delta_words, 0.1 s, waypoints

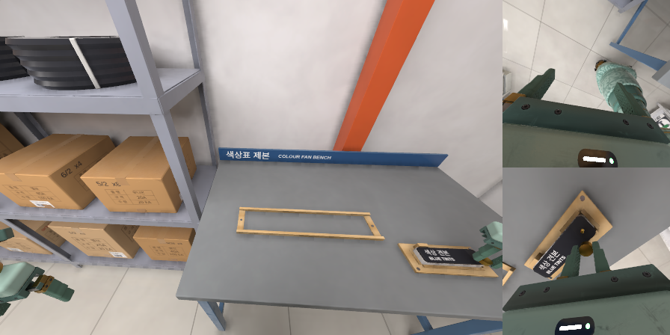R 677 509 206, 0 100 0, 82 0 -58, 24. L -463 447 97, 0 100 0, 98 0 20, 110. Base. Head -11 39. Camera 574, 0 63 78, 100 0 0

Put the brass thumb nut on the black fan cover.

R right 5 away 10 tipaway 0 close 8 L left 1 down 1 away 1 B500500499 E499503
